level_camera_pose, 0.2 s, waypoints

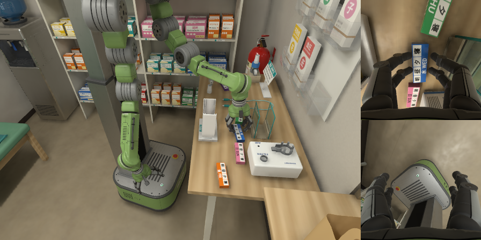R -192 992 643, 24 96 16, -80 29 -52, 126, tips 18 -74 147, 18 74 147, -18 74 147, -18 -74 147. L 261 715 754, 13 99 1, 99 -13 1, 37, tips 18 27 146, 18 -26 145, -18 -26 145, -18 25 146. Base. Camera 1508, -2 66 75, 100 3 0
R452748411524596516420529448126t500500500i500500500m500500500r500500500 L565679439513599501599487501037t500500500i500500500m500500500r500500500 B500500500

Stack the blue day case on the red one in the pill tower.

R452748411525596516420529448126 L565682439513599500599487501019t500494499i500508499m500508499r500491498
